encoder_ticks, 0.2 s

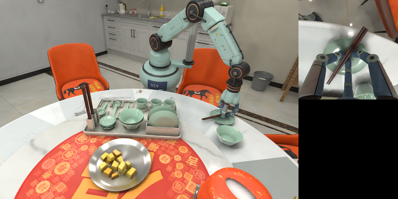R joints -47 43 88 -11 42 24, 354 415 25, 0 0 -100, 86 51 0, 20, tips 0 -19 147, 16 9 147, -16 9 147. Torso joints 205. Base. Camera 1139 129 569, -83 -14 -54, -18 98 2
1515,2533,3052,1923,2531,2321,20,0,-19,147,16,9,147,-16,9,147,205,0,0,2048

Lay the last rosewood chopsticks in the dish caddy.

1515,2533,3053,1923,2531,2320,2,0,-18,146,10,6,147,-11,6,147,205,0,0,2048
